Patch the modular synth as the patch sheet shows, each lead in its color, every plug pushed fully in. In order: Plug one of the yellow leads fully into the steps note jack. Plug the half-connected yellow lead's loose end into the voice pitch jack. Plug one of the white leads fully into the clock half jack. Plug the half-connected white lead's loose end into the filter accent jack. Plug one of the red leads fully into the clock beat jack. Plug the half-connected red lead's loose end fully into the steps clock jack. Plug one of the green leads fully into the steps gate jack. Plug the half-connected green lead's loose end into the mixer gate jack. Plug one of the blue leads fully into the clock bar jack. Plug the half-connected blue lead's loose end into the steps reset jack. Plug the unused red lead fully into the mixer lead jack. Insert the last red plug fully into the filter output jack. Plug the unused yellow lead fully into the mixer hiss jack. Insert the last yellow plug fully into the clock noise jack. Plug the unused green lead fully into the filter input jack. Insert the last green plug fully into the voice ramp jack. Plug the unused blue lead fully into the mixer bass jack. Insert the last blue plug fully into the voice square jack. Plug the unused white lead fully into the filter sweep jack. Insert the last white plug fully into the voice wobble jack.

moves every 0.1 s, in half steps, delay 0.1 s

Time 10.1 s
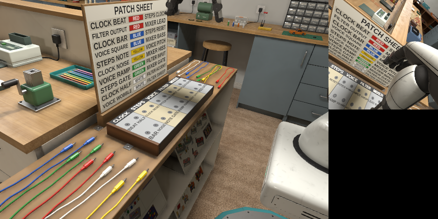C531 R524523432501600499413501550137t521485675i530648677m506649678r482650673l460647646e621457340

hold
Ri499500500m500498500
Ri497500500m500473498r500485502l500497502
Ri494500500m501437479r501441491l502469509
Ri493500499m502422446r502416458l509424494
Rm503443439r503428424l511413455
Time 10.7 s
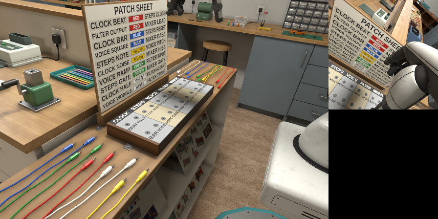C531 R525523432501600499413501550111t521484675i524647677m507586656r483591662l463611655e621457340

Rm502476455r501466433l506444432
R500500500m501495482r501493464l502483451
Rm500498491r501500491l501500480
Ri499501500m500500494r501500497l501501493
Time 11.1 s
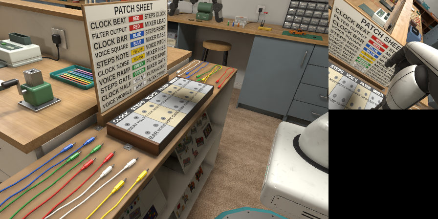C531 R524523432501600499413501550097t521484675i522643678m509562611r485557596l469554591e621457340

R495498491506498500500t500506501i499496500m500500495
R485496479514494500500t500511501i500490500
R475496463521488502500t500513501i500488500
R468494453527484502500t500513500i500489500
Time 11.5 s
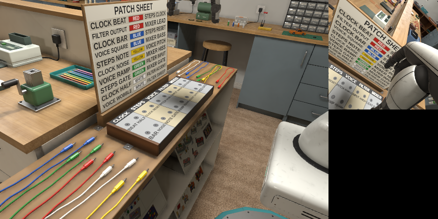C531 R522523429501600507412497547085t522493676i521635678m508562606r486557594l470555585e623458339

R464496446531482503500t500513500i500488500
R461498446531480506500t500513500i500488500
R461500446530478510500t500513500i500489500
R464502448528478512500t500512500i500488495
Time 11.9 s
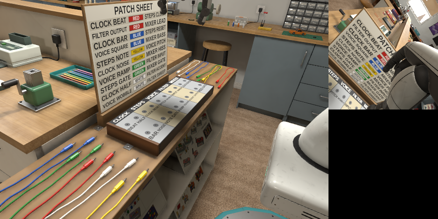C531 R513522419495596529406486532062t522509677i521621678m508562606r486557594l470555585e634460337

R464506448527476513500t500510499i500488490
R464508448525476515500t500509494i501488482
R461512448522474515500t500510486i502489483
R461518448521474513500t501509484i502490489
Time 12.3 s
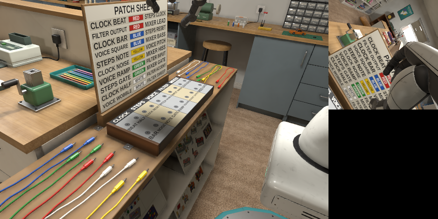C531 R505523409480586547405472510039t522523673i522604664m508562606r486557594l470555585e644463338

R459526445520472515500t500503491i502490496
R456532443517468514500t501505490i501490499
R464528454513474510500t502509494i501495500
R474522467507482507500t502511495i501495500
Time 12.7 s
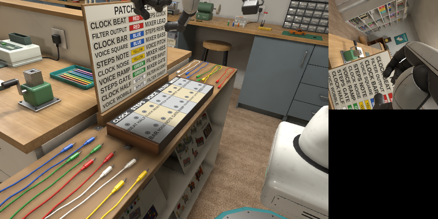C531 R494528397460575553409464482023t523533656i525591657m509562605r486557594l470555585e646464342

R484516474503486506500t501509499i500496500
R486516477501486504500t500506500
R486514480501486504500t500502500
R485516479503486503500t500502500
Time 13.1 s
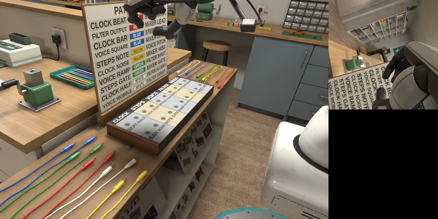C531 R491530392453572551412461474012t524542655i525588657m509562605r486557594l470555585e644463343

R479524467503478503500t500503500
R474532453503468506500t500500499i500498499
R477540444501462504500t501503498i501496498m500500498r500501498l500501498
R483540445497462500500t500500499i500499500m500500501r500501500l500501500
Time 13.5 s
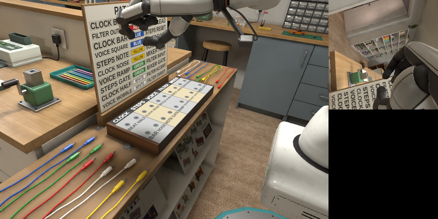C531 R485536383442569543420460456010t524544655i525588657m509562605r486557594l470555585e640461344

R490542446494462497500t500503499i500497499m500500499r500500499l501500499
R492542449492462494500t500505499i500496499m500500496r500500496l501501496
R495544455489462491500t500501501i500501500m500500501r500500501l501500500
R498544458489464488500
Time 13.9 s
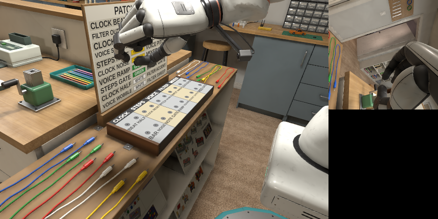C531 R483545369434572523434460436004t524547653i525584655m509561602r486557591l470556582e629458346

R499540462489466488500m500500503r500500503l500500502
R502538462490464487500m500501501r500500501l500500501
R502534465489464486500
R503530466489466486500
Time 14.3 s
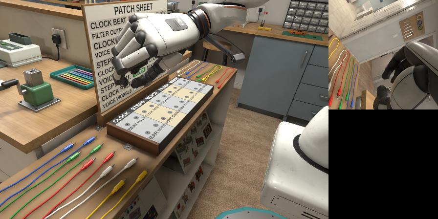C531 R483555358440580497451460422008t524546655i525588656m509562605r486557594l470556585e612455353

R505528468492466486500
R505524468493464484500
R503522469495464486500
R502522468496466487500
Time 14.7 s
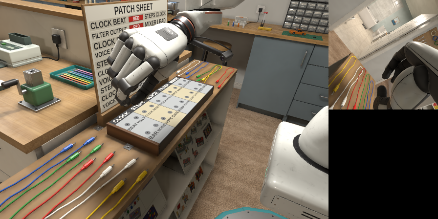C531 R485560350450585481467461414008t524546655i525588656m509562605r486557594l470556585e601456358

R502520468497466486500
R502520470497464486500
R502520470499464487500
R502520470502466487500
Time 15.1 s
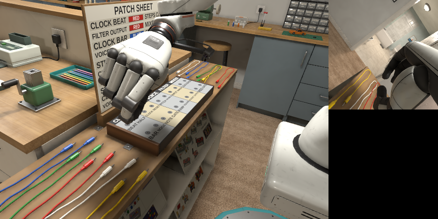C531 R486566342466589468487462408008t524546655i525588656m509562605r486557594l470556585e587459363

R502518470503466489500
R502516473504464490500
R503516475507464490500
R502516476509466489500
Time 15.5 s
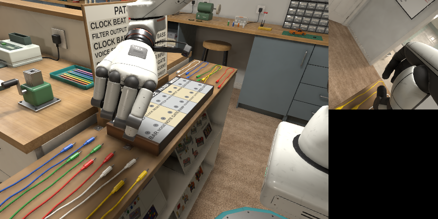C531 R487570335484592465510466406008t524546655i525588656m509562605r486557594l470556585e574464365

R502514479510466490500
R502512482510466490500
R505512485511468492500
R503512486514466492500
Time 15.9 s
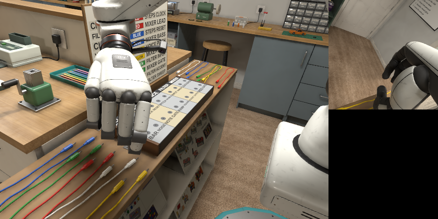C531 R488574331500595470532472409008t524546655i525588656m509562605r486557594l470556585e563470363

R502510487516466493500
R503510489516468493500
R503512492519470493500
R500512494519470493500
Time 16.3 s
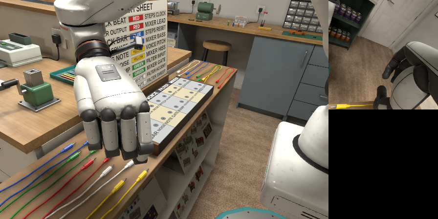C531 R489577329512598486555481419008t524546655i525588656m509562605r486557594l470556585e552477357

R499510499519470493500
R497512503521470493500
R497514506524472493500
R496514507526472495500
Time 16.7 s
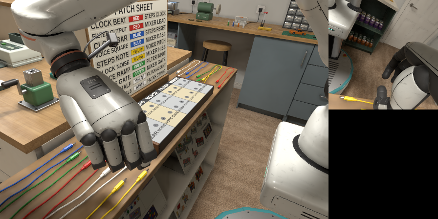C531 R488580330518598502570489430008t524546655i525588656m509562605r486557594l470556585e547482352

R496512507526472495500
R497516508524474493500
R497538508523478492500
R497560506520480489500
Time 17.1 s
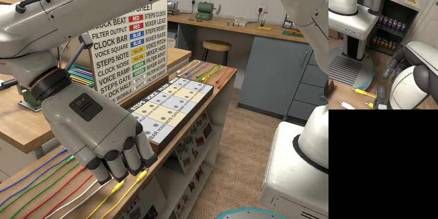C531 R487586334521594527584497446008t524546655i525588656m509562605r486557594l470556585e539492344

R497562503514488489500
R500552500507496493500
R503528500
hold
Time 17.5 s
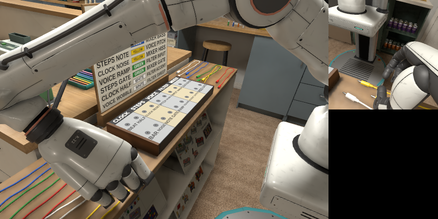C531 R487596334526590534587494450008t524546655i525588656m509562605r486557594l470556585e534501341

hold
hold
hold
hold
R504496501
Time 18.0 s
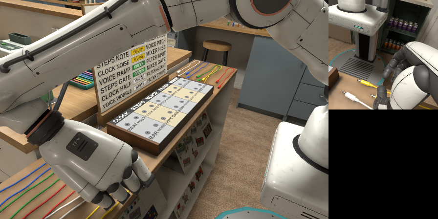C531 R487596334525591534587495450008t524546655i525588656m509562605r486557594l470556585e534501341

hold
hold
hold
R507504510501502501500t500501500
R514510520503506506500t500504499i500497499m500500499r500500499l500500499
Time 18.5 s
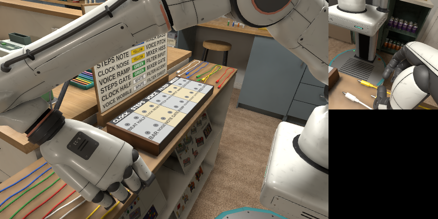C531 R487596334525591534587495450008t524546655i525588656m509562605r486557594l470556585e534500341

R518514524503506509500t500503500i500498500m500500501r500500501l501500500
R519514526504506510500t500503499i500498499m500500499r500500499
R518514524504504510500t501507497i501494497m500500497r500501497l501500497
R518514522501502510500t500499500i500499500m500500501r499500500l500499500
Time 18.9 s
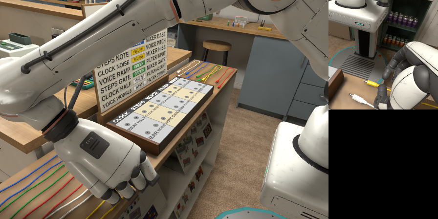C531 R490600339522591536584501446004t524549654i525586656m509562605r486557594l470556584e536496343

R515518516501500507500t501503499i501496499m500500499r500500498l500500498
R508520511t499497502i499501502m500500503r500500502l500500502
R504522507501500499500t500501500i500499500m500501500r500500501l500501500
R504520504501500496500t499498501i499501501m500500502r500500502l500500502
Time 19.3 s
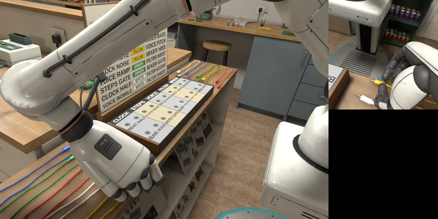C531 R492604343518591537584506446000t525551653i526583655m509561604r486557592l470556583e538493345

R504510501t500498501
R503502500
Ri500501502
hold
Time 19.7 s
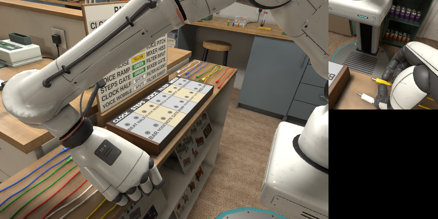C531 R493607343520590538584504446001t525550654i526583656m509561605r486557594l469556585e537495345

Rt500502501i500499502
Rt500505500i500496501
R501502501
Rt499504500i500495500
Rt500499500i500499500
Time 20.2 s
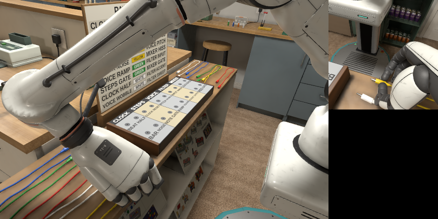C531 R493607343520591538584504446000t525554655i526580656m509561606r486557594l469556585e537495344

Rt500501499i500498499m500500497r500500497l501500498
R500502500t500502498i500497498m500499495r500500496l501501496
R501496501t500503499r500500496
R501490501m500500495r500500496l501501496
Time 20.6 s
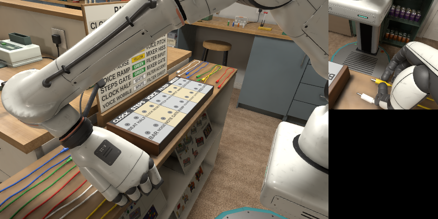C531 R492607343520591538584504446000t525554654i526580656m509561601r486557590l470556581e537495344

R500484500i500498500m500500495r500500496l501501497
R500480497t500501499i500499500r500500496l500501497
R500478494m500501497r500501497l500501497
R500478494r499502498l500500499
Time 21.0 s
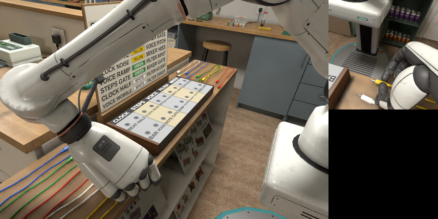C531 R492604343519591538584505446000t525554654i526579656m509561597r486557586l470557578e538494345

R496480493t500502500m500501500
R496482493r500501500
R500490494
Ri500498499r500500501
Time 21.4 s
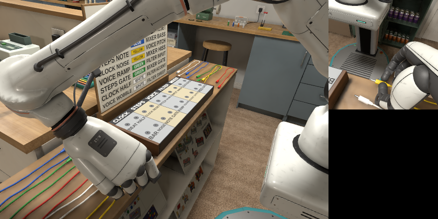C531 R491600341519591538584505446000t524554654i526580656m509562596r486559585l469557577e538493344

hold
hold
R504472501496500504500t501503499i501497499r500501499
R510446502489500508500i501496498m500501498r500501498l500501498
R520424506481502512500t501504498m500501496r500501497l500501497
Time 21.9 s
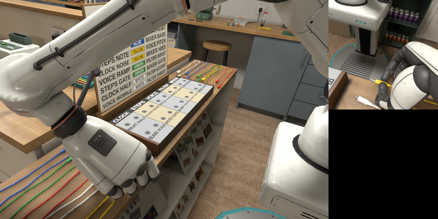C531 R491596341518592536584505446000t525554655i526580657m509562596r486559585l469557577e542488345

R528418515477506514500r500501496
R535426528474510514500t500505498i500495498m500501496l500501497
R540442536471512514500i501494497r499501497
R535456542471512514500t500506497i501493497m500501498r499501498
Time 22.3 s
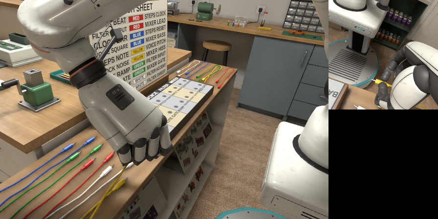C531 R497581344508598518581505441000t525554655i526579657m510564591r486560581l469559574e558472353

R525464549473514515500t501507496i502492496
R517474553473516515500t501508496m500500499r500501499l501500499
R515484555474518516500t501506497i501494497
R513496557476518518500t500505497i500495497
